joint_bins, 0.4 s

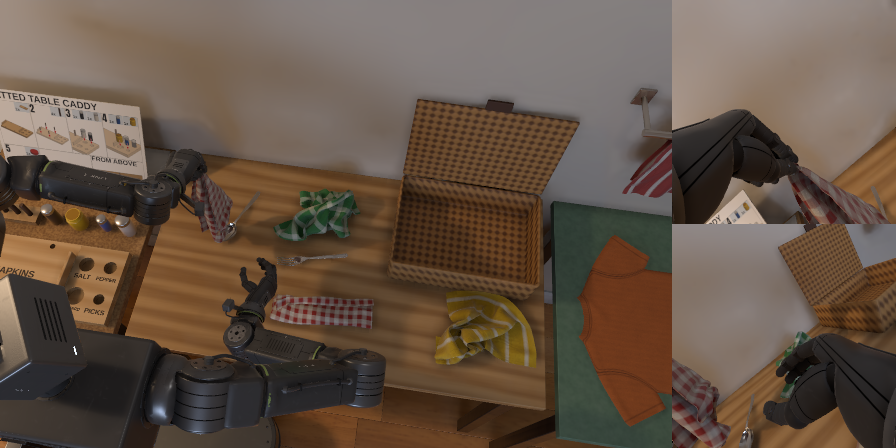R joints 32 57 -93 125 133 76 5, 427 -165 181, 74 58 -33, 61 -79 0, 30, tips 13 19 104, 18 60 105, 3 62 105, -10 63 103, -23 64 92. L joints 99 16 -100 107 36 -81 97, 555 -46 377, 37 -3 -93, -93 7 -37, 0, tips 12 -37 105, 18 -44 106, 3 -43 106, -10 -38 102, -23 -40 92. Torso joints 835. Base. Camera -51 -435 1420, 45 6 -89, 15 -99 1

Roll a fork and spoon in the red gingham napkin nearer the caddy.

74 71 199 106 116 131 76 101 128 128 128 128 128 128 128 128 128 128 128 128 128 128 128 128 128 128 128 128 128 128 0 128 128 128 128 128 128 128 128 128 128 128 128 128 128 128 128 128 128 128
